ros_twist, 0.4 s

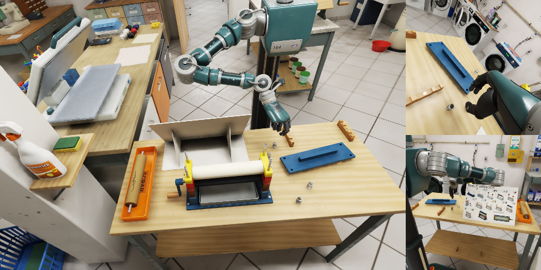R 404 -46 960, 4 4 -100, 83 55 6, 27, tips 16 26 123, 23 68 125, 6 68 124, -10 40 65, -21 39 59. Base. Camera 1078 -307 1630, -70 -8 -71, -2 99 -10

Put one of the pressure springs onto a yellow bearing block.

twist: {linear: {x: -0.031, y: 0.007, z: -0.174}, angular: {x: -0.01, y: 0.00, z: 0.02}}
gripper: {position: 0.035}
thumb: {thumb_x: -0.002, thumb_y: -0.013, thumb_z: 0.003}
index: {index_x: 0.001, index_y: 0.008, index_z: 0.002}
middle: {middle_x: 0.001, middle_y: 0.009, middle_z: 0.002}
ring: {ring_x: 0.000, ring_y: 0.000, ring_z: 0.003}
little: {little_x: 0.000, little_y: -0.002, little_z: 0.003}
cmd_vel: {linear: {x: 0.000, y: 0.000}, angular: {z: 0.000}}
